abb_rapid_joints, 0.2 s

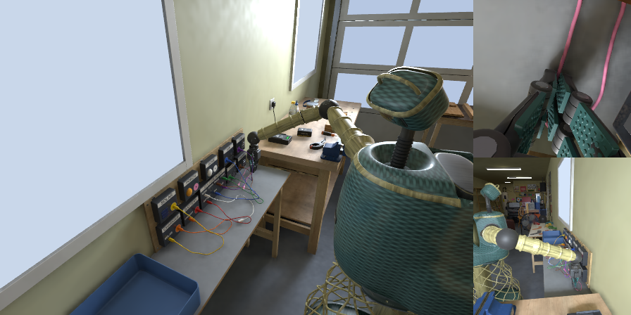R joints 124 70 31 91 -78 -64 -66, 680 -645 17, 0 1 -100, 98 -21 0, 4. Torso joints 622. Base. Camera 325 843 942, 27 -84 -48, -96 -29 -2
MoveAbsJ [123.9,70.2,31.4,91.0,-77.9,-64.1,-65.8], vmax, fine, tool0;
g_MoveTo 3.6;
Set_torso [621.8];
Set_base [0.0,0.0,0.0];

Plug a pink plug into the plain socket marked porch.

MoveAbsJ [123.9,70.4,31.4,90.7,-77.7,-64.2,-66.1], vmax, fine, tool0;
g_MoveTo 0.0;
